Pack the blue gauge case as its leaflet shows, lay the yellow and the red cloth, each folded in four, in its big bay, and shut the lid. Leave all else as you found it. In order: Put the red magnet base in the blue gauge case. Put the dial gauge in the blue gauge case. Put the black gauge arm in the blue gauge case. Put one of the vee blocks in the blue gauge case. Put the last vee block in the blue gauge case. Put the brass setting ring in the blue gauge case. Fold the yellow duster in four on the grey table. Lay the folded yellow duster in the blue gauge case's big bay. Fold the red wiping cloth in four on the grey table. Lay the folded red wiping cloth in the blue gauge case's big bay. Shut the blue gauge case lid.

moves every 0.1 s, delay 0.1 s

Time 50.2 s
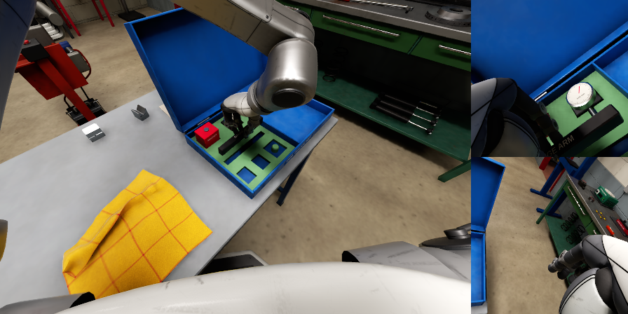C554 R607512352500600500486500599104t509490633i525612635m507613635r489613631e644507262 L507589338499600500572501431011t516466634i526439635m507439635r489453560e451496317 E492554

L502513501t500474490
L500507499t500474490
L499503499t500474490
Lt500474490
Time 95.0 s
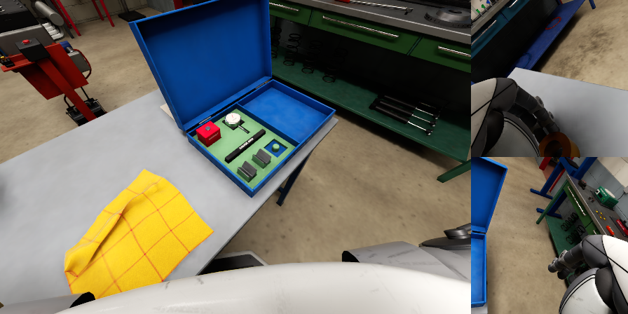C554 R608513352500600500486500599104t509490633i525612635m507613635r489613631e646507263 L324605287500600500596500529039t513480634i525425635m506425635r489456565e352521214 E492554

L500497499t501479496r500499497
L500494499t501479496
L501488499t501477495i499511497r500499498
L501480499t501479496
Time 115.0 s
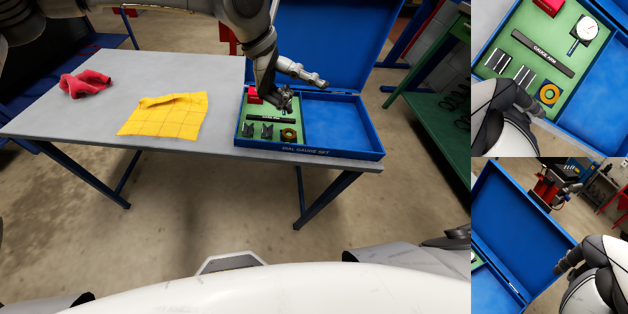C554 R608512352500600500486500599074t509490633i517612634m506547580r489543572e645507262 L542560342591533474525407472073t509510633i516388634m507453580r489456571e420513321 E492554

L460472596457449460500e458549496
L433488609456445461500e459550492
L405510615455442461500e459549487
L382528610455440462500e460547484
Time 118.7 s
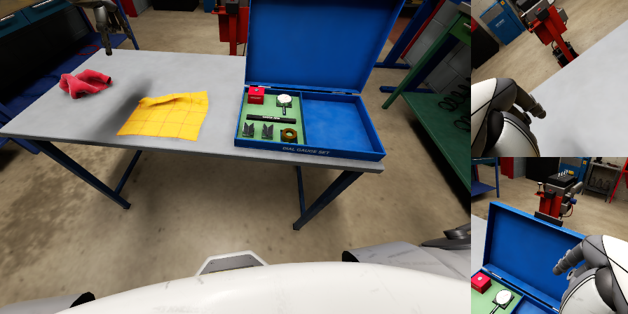C554 R591515354454589497497502600074t509490633i517612634m506547580r489543572e649516265 L407561410500600500489500401073t509510633i516388634m507453580r489456571e378527302 E492554

R465494502488507536500e505525512
R464490502484507539500e504527514
R464487502480506541500e503531517
R465483503476505543500e501532520
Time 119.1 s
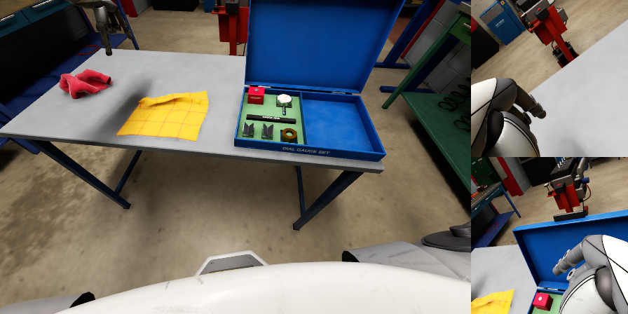C554 R575510355414550489502523597074t509490633i517612634m506547580r489543572e651527270 L407561410500600500489500401073t509510633i516388634m507453580r489456571e378527302 E492554

R467480504470504544500e499533522
R470479506465501545500
R471479508460499545500
R473480512454496544500
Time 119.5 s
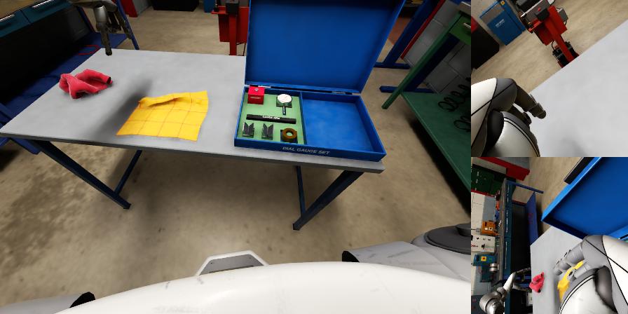C554 R561499358403481486477561576074t509490633i517612634m506547580r489543572e650540279 L407561410500600500489500401073t509510633i516388634m507453580r489456571e378527301 E492554

R473484515449491543500
R471489518445487541500
R467496520441484537500e477534539
R460503521438479534500e473532540
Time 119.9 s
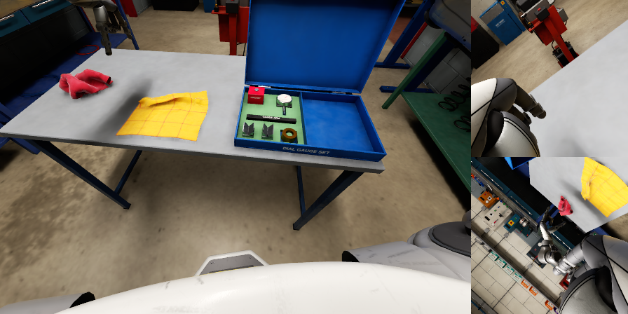C554 R550491367433427515428568513074t509490633i517612634m506547580r489543572e645553291 L407561410500600500489500401073t509510633i516388634m507453580r489456571e378527301 E492554

R452510519435475531500e470528539
R442518515433471526500e467525538
R432523507432468521500e463519539
R423528498431466516500e460516538
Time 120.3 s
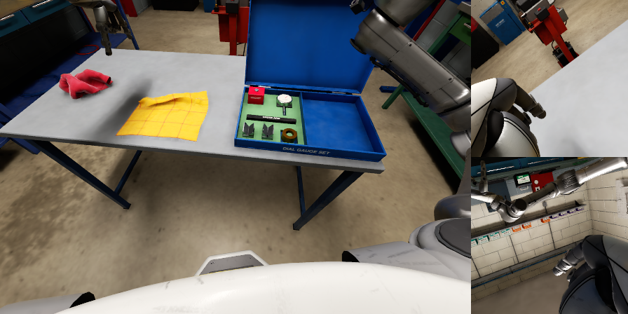C554 R529497377448442563421505439074t509490633i517612634m506547580r489543572e633566308 L407561410500600500489500401073t509510633i516388634m507453580r489456571e378527301 E492554

R417531487430465511500
R413533476430465506500
R411535466432467500500
R414537459434471493500
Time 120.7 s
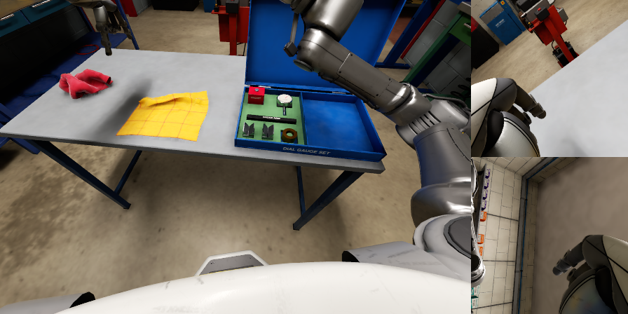C554 R491514370418503557459427445074t509490633i517612634m506547580r489543572e615571323 L408561410500600500489500401073t509510633i516388634m507453580r489456571e378527301 E492554

R420540456436477485500e456479530
R430543458441486477500e461468527
R442546465447496471500e464456524
R459547476455506467500e469448519
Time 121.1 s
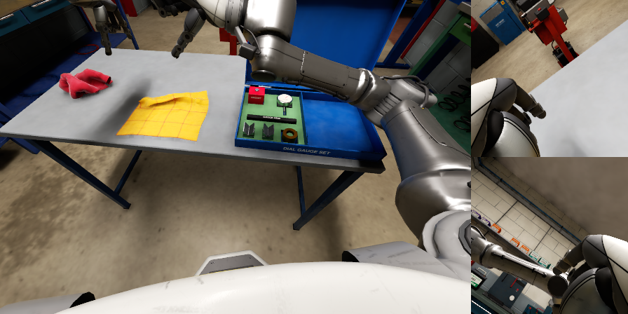C554 R458534351417555504445417511074t509490633i517612634m506547580r489543572e596565336 L408561410500600500489500401073t509510633i516388634m507453580r489456571e378527301 E492554

R476544488464515466500e472444514 Le503500503
R492539498472521467500e476445509
R503534504479525469500e478447505
R512528508484527471500e478447501
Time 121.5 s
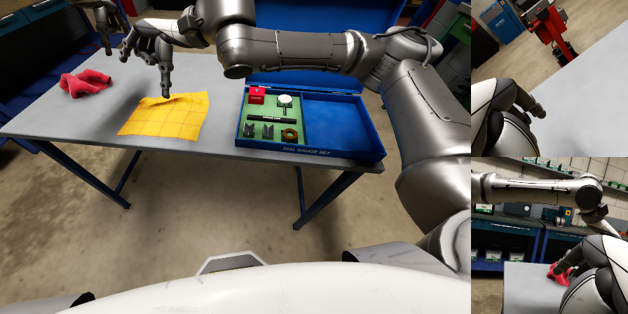C554 R451555346449584482426468559074t509490633i517612634m506547580r489543572e584544342 L408562410500600500489500401073t509510633i516388634m507453580r489456571e378527301 E492554

R518521510489529474500e480451498
R523514511494529477500e481456496
R527508512497528480500e482459494
R528503512500527482500e484463493
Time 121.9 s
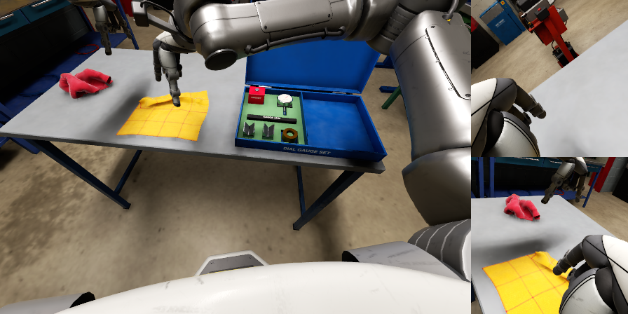C554 R460565351474595483453503588074t509490633i517612634m506547580r489543572e576523342 L408561410500600500489500401073t509510633i516388634m507453580r489456571e378527301 E492554

R528499511502525484500e485467492
R527496510503523487500e487472492
R525493509504520489500e489475492
R522492508505517491500e490479493
